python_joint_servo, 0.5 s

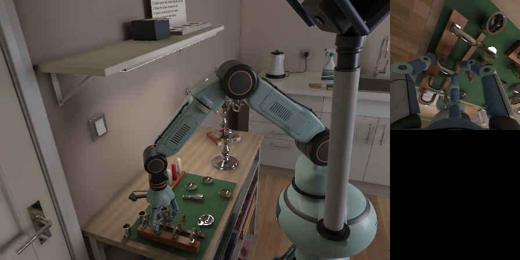R joints -31 40 94 -5 43 125, 456 275 66, 0 -2 -100, 1 -100 2, 43, tips 0 -50 147, 16 10 147, -16 9 147. Torso joints 309. Base. Camera 34 921 775, 36 -83 -43, -92 -38 -4
arm.servo_j([-0.542, 0.694, 1.641, -0.093, 0.744, 2.174])
arm.gripper.move(0.043)
arm.move_thumb(0.000, -0.050, 0.147)
arm.move_index(0.016, 0.010, 0.147)
arm.move_middle(-0.016, 0.009, 0.147)
torso.move(0.309)
base.move(0.000, 0.000, 0.000)

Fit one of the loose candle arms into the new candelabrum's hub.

arm.gripper.move(0.015)
arm.move_thumb(0.000, -0.038, 0.147)
arm.move_index(0.007, 0.004, 0.147)
arm.move_middle(-0.007, 0.004, 0.147)
